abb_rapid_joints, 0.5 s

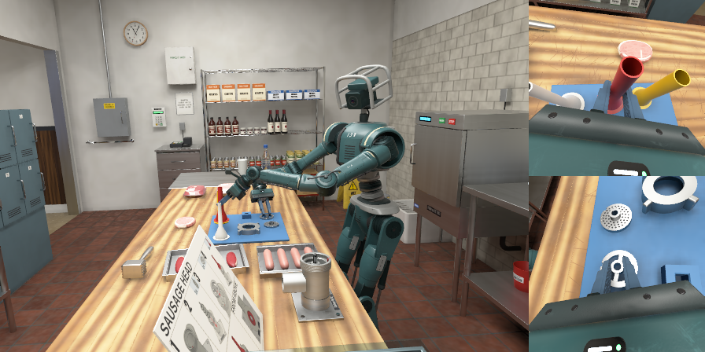R joints 48 24 -51 76 88 -72 118, 515 -29 36, -5 71 -71, 100 7 -1, 21. L joints 65 9 -51 54 -140 51 11, 740 60 128, 69 -29 -66, -39 -92 -1, 22. Torso joints 474. Base. Camera 887 1567 567, -22 -95 -21, -97 23 -3
T_ROB_R: MoveAbsJ [48.1,24.0,-50.9,75.7,87.9,-72.3,118.2], vmax, fine, tool0;
T_ROB_R: g_MoveTo 20.9;
T_ROB_L: MoveAbsJ [64.8,9.5,-51.3,53.6,-139.5,51.5,11.0], vmax, fine, tool0;
T_ROB_L: g_MoveTo 22.4;
Set_torso [474.3];
Set_base [0.0,0.0,0.0];

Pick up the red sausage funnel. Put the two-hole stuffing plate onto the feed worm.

T_ROB_R: MoveAbsJ [52.7,26.4,-50.4,83.2,88.1,-73.8,129.6], vmax, fine, tool0;
T_ROB_R: g_MoveTo 11.2;
T_ROB_L: MoveAbsJ [66.6,22.0,-47.2,77.2,-128.5,66.7,8.1], vmax, fine, tool0;
T_ROB_L: g_MoveTo 12.2;
Set_base [-0.3,-0.1,0.0];
